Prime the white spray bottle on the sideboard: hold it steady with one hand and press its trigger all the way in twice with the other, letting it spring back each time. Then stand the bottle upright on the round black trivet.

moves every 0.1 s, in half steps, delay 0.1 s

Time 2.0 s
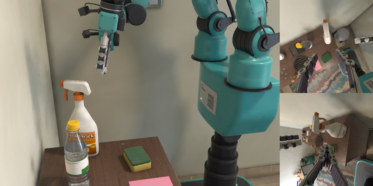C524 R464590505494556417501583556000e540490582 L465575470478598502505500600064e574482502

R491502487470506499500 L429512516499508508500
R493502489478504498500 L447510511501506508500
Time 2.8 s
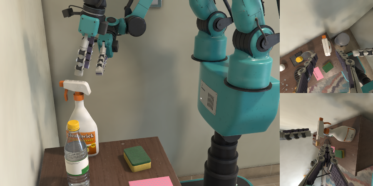C524 R462590504491542410504591542000e534494581 L454576473474597502509500600064e567485500

hold
hold
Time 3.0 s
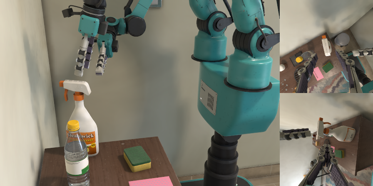C524 R462591504491542410504591542000e534494581 L454577473474597502509500600064e567485500

hold
R506502495 L504502496
R505502493 L503502494
hold
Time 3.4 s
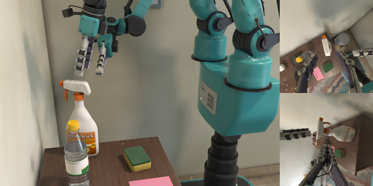C524 R462591503492542410504591542000e534494581 L454577473474597502509500600064e567485500

L504502496
R502502498
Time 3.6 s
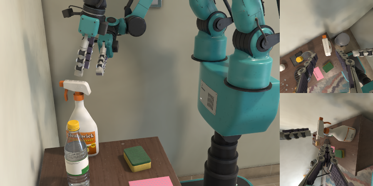C524 R462591503492542410504591542000e534494581 L454577473474597502509500600064e567485500

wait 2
L500516498
L496532498
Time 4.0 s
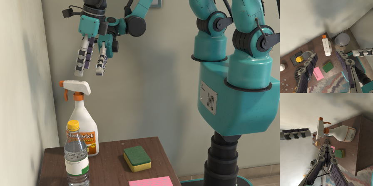C524 R462591503492542410504591542000e534494581 L454577473474597502509500600064e567485500

L488554497500502500500
L484568497
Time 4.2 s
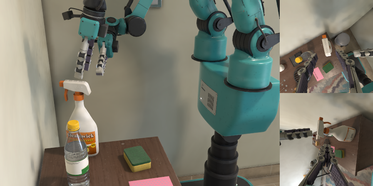C524 R462591503492542410504591542000e534494581 L454579473474597502509500600064e566485500

L484572499
L486568499500502500500
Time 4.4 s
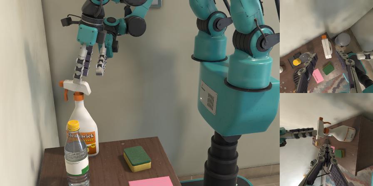C524 R462591503491542410504591542000e534494581 L452586472474597503510500599064e562487499

L488556499
L492544499
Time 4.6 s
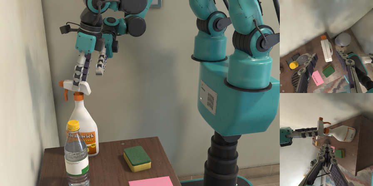C524 R462591503492542410504591542000e534494581 L451590473474597503510500599064e561488498

L496530498
hold
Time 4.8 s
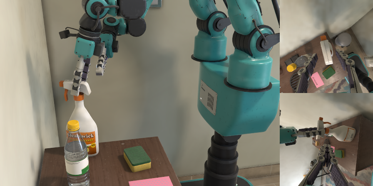C524 R462591503492542410504591542000e534494581 L450594473474597503511500599064e558490497

hold
L502502498500500500460
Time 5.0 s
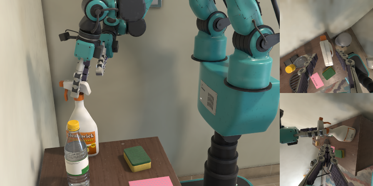C524 R462591503492542410504591542000e534494581 L450594473474597503511500599064e557490497

L502500498500500500460
L502500498500500500460
